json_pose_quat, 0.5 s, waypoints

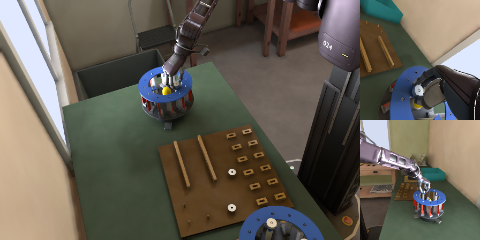R 479 -352 1028, 0 0 -100, 99 14 0, 15, tips 8 26 103, 20 53 105, 4 53 105, -8 35 47, -18 34 43. Base. Camera 890 504 1853, -29 -62 -73, -86 51 -9
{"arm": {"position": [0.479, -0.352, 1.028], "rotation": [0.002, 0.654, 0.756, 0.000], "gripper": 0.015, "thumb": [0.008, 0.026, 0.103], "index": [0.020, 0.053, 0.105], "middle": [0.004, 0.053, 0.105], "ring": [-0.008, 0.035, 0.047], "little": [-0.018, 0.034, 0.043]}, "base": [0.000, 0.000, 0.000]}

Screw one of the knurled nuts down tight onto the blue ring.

{"arm": {"position": [0.478, -0.353, 1.027], "rotation": [0.000, 0.699, 0.715, -0.001], "gripper": 0.001, "thumb": [0.018, 0.048, 0.095], "index": [0.019, 0.043, 0.101], "middle": [0.004, 0.041, 0.100], "ring": [-0.009, 0.036, 0.046], "little": [-0.018, 0.035, 0.043]}}
